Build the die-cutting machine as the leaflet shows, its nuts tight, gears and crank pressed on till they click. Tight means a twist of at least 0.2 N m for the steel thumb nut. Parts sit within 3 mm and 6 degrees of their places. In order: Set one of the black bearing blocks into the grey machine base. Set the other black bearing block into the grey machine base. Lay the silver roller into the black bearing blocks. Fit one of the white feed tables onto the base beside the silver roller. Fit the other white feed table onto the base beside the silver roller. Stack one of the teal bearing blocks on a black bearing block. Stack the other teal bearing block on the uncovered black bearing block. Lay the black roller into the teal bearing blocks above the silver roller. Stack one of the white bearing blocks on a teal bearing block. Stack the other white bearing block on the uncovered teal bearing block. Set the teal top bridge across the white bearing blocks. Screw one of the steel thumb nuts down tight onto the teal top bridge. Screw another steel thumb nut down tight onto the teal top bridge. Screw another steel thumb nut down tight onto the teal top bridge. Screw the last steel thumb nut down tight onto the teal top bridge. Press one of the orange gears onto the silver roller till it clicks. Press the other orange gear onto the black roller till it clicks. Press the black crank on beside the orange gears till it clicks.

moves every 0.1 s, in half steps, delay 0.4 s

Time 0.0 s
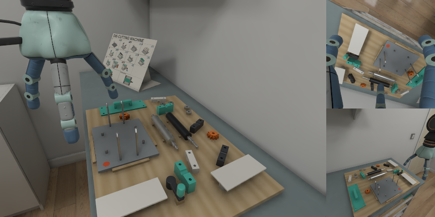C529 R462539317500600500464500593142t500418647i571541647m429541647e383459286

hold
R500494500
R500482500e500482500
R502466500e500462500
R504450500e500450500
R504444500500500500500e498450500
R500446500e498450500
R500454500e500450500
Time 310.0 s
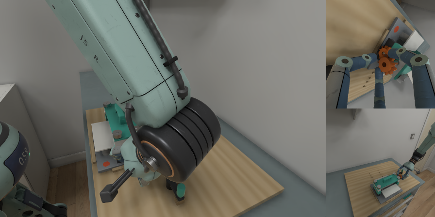C529 R485580326468575557471434570029t500484644i524510647m477509646e451469312

R495500510
R495500508
R497500508
R497500510
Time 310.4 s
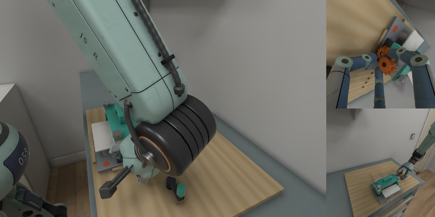C529 R484580328468575557471434570029t500484644i524510647m477509646e451468313

R495500510
R495500510
R497500508
R497500508
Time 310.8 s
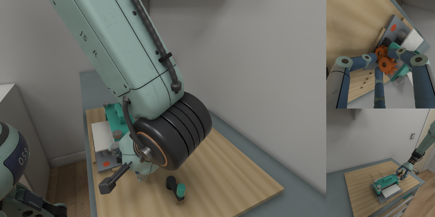C529 R483580330468575557470434570029t500484644i524510647m477509646e450467314

R495500510
R495500512
R495500510
R495500510
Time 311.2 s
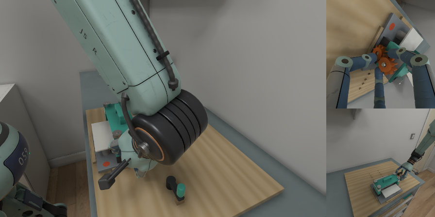C529 R483580331468575557470435570029t500484644i524510646m477509646e450467315

R495500510
R495500510
hold
R500500498i491500498
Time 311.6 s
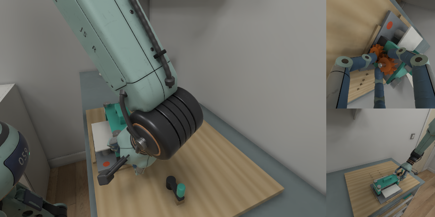C529 R482580334468575557471434570029t500484644i524510646m477509646e450466316

hold
R500502500
hold
hold
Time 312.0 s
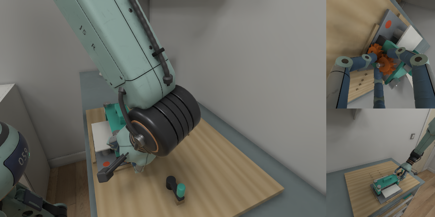C529 R481580335468575557470435570028t500484644i524508646m477507646e450465317

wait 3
R500500498
R502500496
R503500494
R503500492
R505500490
R505500492
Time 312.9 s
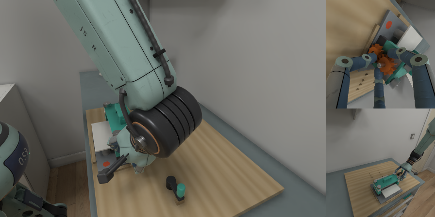C529 R481580334468575557471434569029t500484644i524510647m477508646e450466316

R500500500
hold
hold
hold
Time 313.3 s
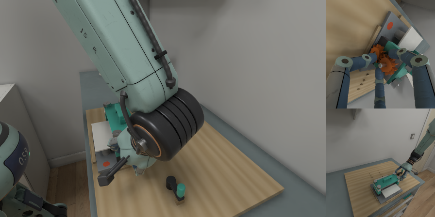C529 R482580333468575557471434569030t500484644i524512647m477511647e450466316

hold
hold
R500498502
R497498506
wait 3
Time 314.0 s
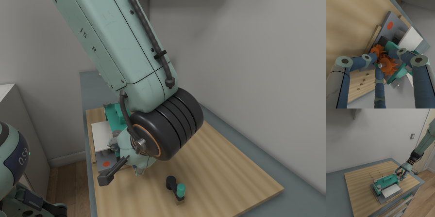C529 R482580333468575557471434570030t500484644i524512647m477510647e450466316

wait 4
R500500500m509499497
R500500498t500497501i493500498m506500498
R502500496t500490502i499503499m501504500
R503500494t500485502i503506500m496506500
R505500486t500487501i504506500m495507500
R510496479i504505500m496506500
R512492473i503503500m497505500
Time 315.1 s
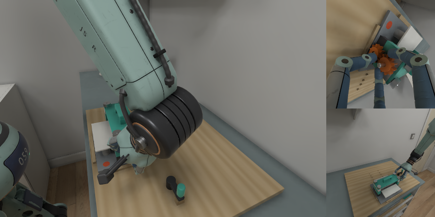C529 R482580334468575557471434569029t500483645i524510647m477509646e450466316

R513486471498502502500i501501500m499502500
R512476481491510507500m500499500
R509468495482518516500i499499500m501499500
R512474499468532525500m501499500
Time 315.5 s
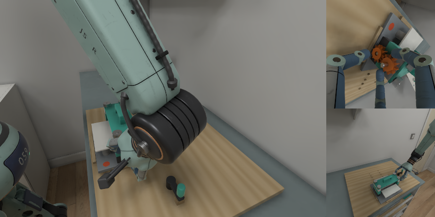C529 R483579331468575557470435570048t500468646i528516647m472515647e450467315

R514490499457544532500
R516498497453552534500
R518500500451554532500
R518500500450556526500
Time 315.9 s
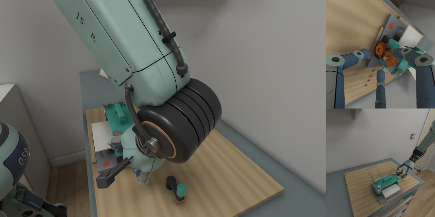C529 R485575327467577555480438576050t500467646i529517647m471517647e449465314

R516502499450558522500
R516504497452558516500
R518506498453560512500
R516506497451564508500
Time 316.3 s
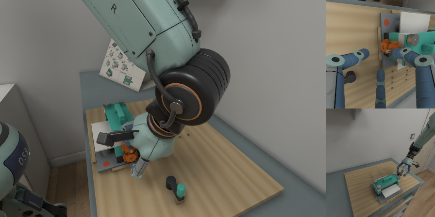C529 R488573326465584541517462591049t500467646i528516647m472516647e448463319

R516508497453564504500
R516510499456564498500
R516510497458566494500
R516510497461568490500
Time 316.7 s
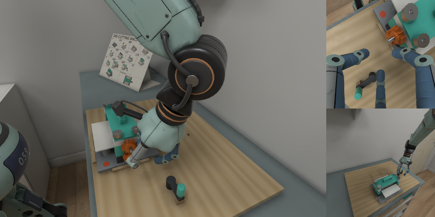C529 R492575325466592522563504578049t500467646i528516647m472516647e448462325

R516510497463568487500
R516510497465570483500
R516510497468570479500
R518510498472570475500
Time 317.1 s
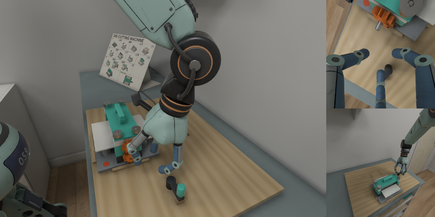C529 R496577324473596505591524534049t500467646i528516647m472516647e447460329

R516510497476570472500
R516510497481570468500
R516510497485570467500
R516508495491566465500
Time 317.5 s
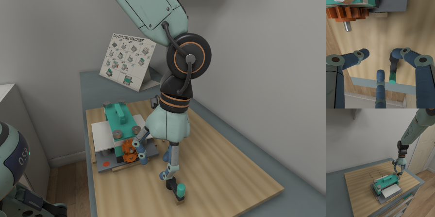C529 R500579323483598491597514480049t500467646i528516647m472516647e447459333

R514508495495560467500
R510508497498548474500
R508506499500532482500
R504502498501518490500
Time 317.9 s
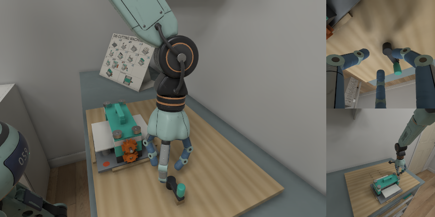C529 R504581322498598480574488433049t500467646i528516647m472516647e445458336

hold
hold
hold
R500512500t500504500i495497500m504497500
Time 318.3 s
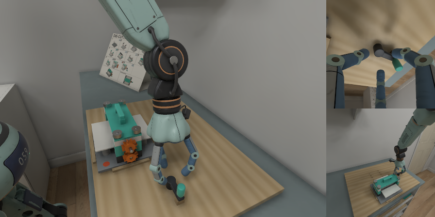C529 R507583321509597477542475413049t500467646i528516647m472516647e444457337

R500524500
R500530500t500504500m504497500
R502528500t500504500i496498500m504498500
R500522500t500501500i497499499m502499499
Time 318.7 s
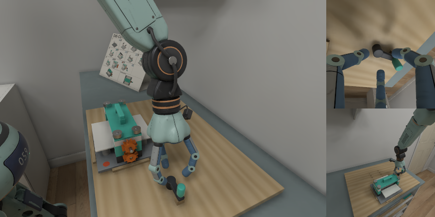C529 R507583321510597477539475412049t500467646i528516647m472516647e444457337

R500516500498500500500t500506498i491495497m508496497
Rt500502500i496498499m504498499
Rt500507498i491495497m509495497
Rt500500501i501500500m500500501
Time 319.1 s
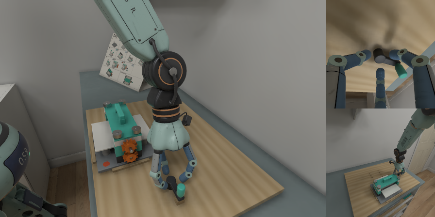C529 R507588321510597477539475412039t500472646i523513647m476513647e447460337

Rt500498501i505503502m496502502
Ri507504503m494504503
Rt500498501i505503502
Rt500504500i496498500m504498500
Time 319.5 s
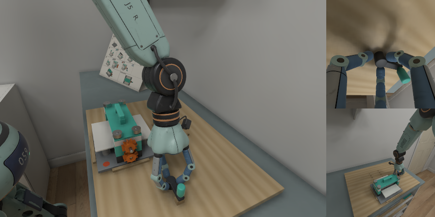C529 R507590321510597476539474412028t500476645i517510645m481511645e448461337

hold
Rt500505500
Rt500504500i496497500m505497500
Rt500504500i496498500
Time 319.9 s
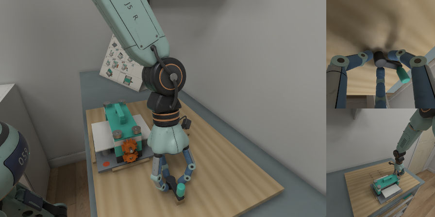C529 R507590321510597476539474412033t500475646i521512647m479512647e448461337

Rt500500501i496498500m502499500
Rt500503499i496498498m504498498
Rt500509496i490494494m511493494
Rt500512494i487492492m514492492
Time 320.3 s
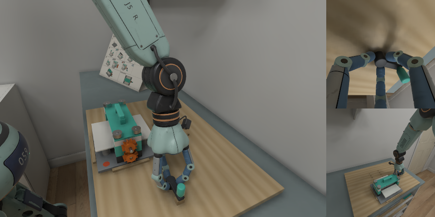C529 R507590321510597476539474412022t500480647i516509647m484509647e448461337

Rt500511495
R500498500
R498480500501504508500i488494494
R492464497500508518500
R486466497505516535500
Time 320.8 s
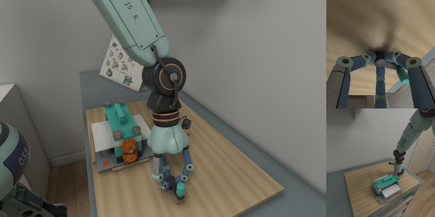C529 R507590321510597476539474412019t500482646i514508646m485509646e448461337

R482478498514522549500i487493493m514491492
R480488498525522556500t500512494i485492492m515490491
R478490498535518553500t500514494i484491491m517489490
R476490496544518546500t500514493i483491490m518489489
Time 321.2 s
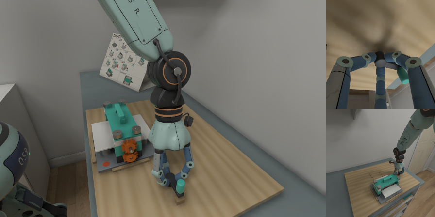C529 R506587321504597476538477411019t500482646i514508646m485509646e447460337

R478490494551516539500
R478492494557514533500
R478494494560514525500
R476494494561514518500
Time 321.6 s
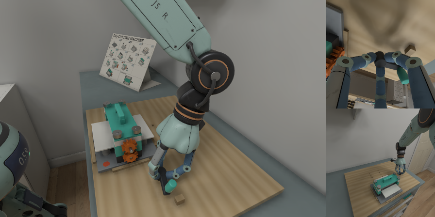C529 R501582321465593495528505404018t500482646i514508646m485508646e455471331

R476494494563514510500
R476494494566514504500
R478494494566514498500
R478496496563514492500
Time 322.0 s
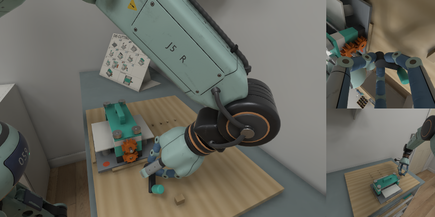C529 R496580321446579530514543411018t500482646i514508646m485509646e460484317

R478496498559514487500
R482496498547512488500
R486498501537510489500
R489504507521506494500t500512494i486492492m515490491
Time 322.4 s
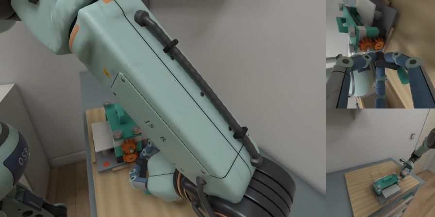C529 R491577321448549570503583444018t500482646i514508646m485509646e461493304

R491510515t500509496i488494494m513492493
R492510517
R495508516500500500500
hold
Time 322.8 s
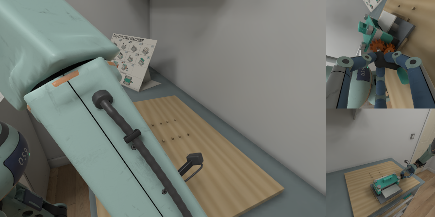C529 R488576321459524588508597478018t500482646i514508646m485509646e459500296

hold
hold
R498500502
R498498504498498504500
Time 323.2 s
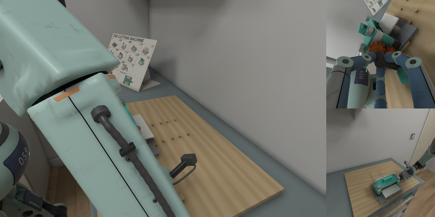C529 R486578325460521589509598481018t500482646i514508646m485509646e460501297

R498498504
R498500504
R497500506
R497500508
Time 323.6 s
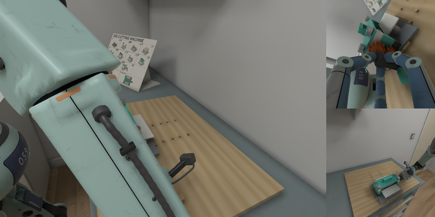C529 R486578325460521589508598481018t500482646i514508646m485509646e460500297

R495500508
R495500508
R495500508
R495500508
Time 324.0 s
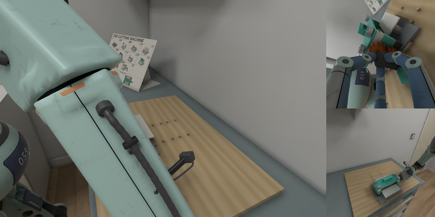C529 R485578326459521589507598480018t500482646i514508646m485509646e460500298

R495500510
R497500510
R497500508
R495498508
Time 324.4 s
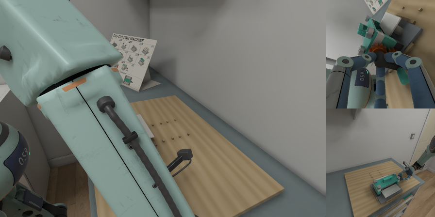C529 R484578328459521589507598480018t500482646i514508646m485509646e460499298

R495498508
R500500500t500512494i485492492m515490491
Rt500513494i484491491m516489491
hold
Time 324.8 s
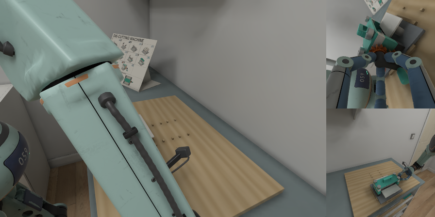C529 R484578329459521589507598480018t500482646i514508646m485509646e460498299

hold
hold
hold
Rt500510496i488494494m513491493
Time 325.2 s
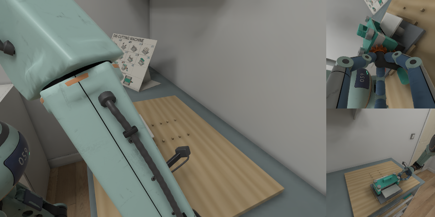C529 R483578330459521589507598480018t500482646i514508646m485509646e460498299

R500500498m512492493
R503500494
R503500492t500510495
R503500492
R500500500t500512494i486493493m514491492
Ri485492492m515490491
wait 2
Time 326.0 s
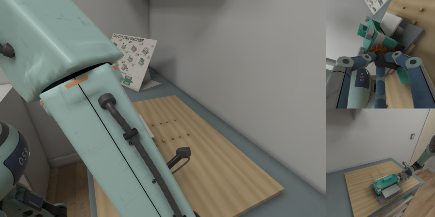C529 R484578329459521589507598480019t500482646i514508646m485508646e460498299

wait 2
R500500500t500510495i488494494m513492493
R498498502t500511495i486493493m515491492
Rt500510495i488494494m513492493
hold
Rt500511495i486493493m514490492
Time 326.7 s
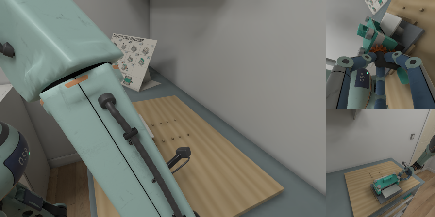C529 R484578329459521589507598480018t500482646i514508646m485508646e460498299

Rt500512494i484491491m516489490
R500500500t500510495i487493493m513491492
Rt500503499i496498498m505497498
R500500498t500499500i501501500m499501500
R500500496t500497500i503502500m497502500
R503500494t500495500i504502500m496502500
R505500486t500488500i511506500m490506500
R510498481t500491500i509505500m491505500
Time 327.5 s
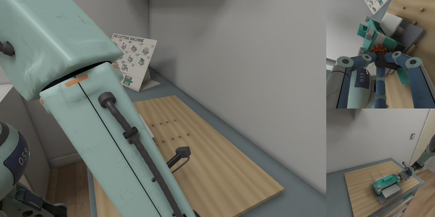C529 R484578329459521589507598480019t500482646i514509646m485509646e460498299

R512492475t500494500
R513488469
R510484461496506500500m499500500
R504480454494514497500
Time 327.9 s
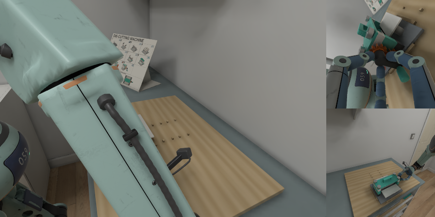C529 R484578328459521589507598480030t500476646i519511646m480512646e460499298

R503474440490520497500
R504470430488522497500
R504470432488522497500
R503474440490520497500
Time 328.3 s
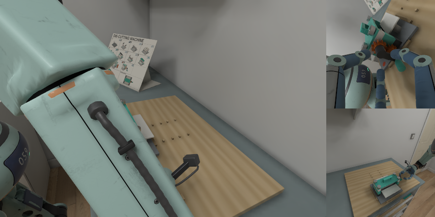C529 R487575321460522589507597479044t500470646i526515646m474515646e459499295

R504482454492516497500
R503488470494510497500
R501494484
hold
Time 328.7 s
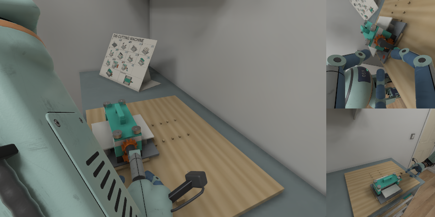C529 R488569307476530592505595470044t500470646i526515646m474515646e452492287

R500500500
hold
hold
hold
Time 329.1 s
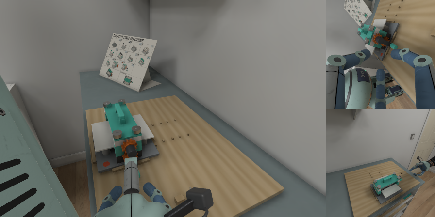C529 R489567300484534592504594466044t500470646i526515646m474515646e449488284

hold
hold
hold
hold
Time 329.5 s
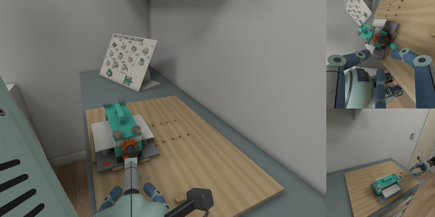C529 R489567300484534592504594466044t500470646i526515646m474515646e449488284

hold
hold
hold
hold
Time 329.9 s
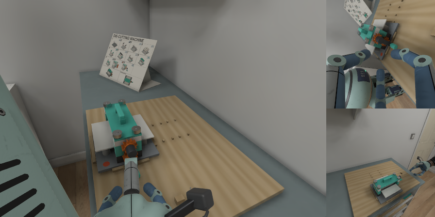C529 R489567300484534592504594466044t500470646i526515646m474515646e449488284

done
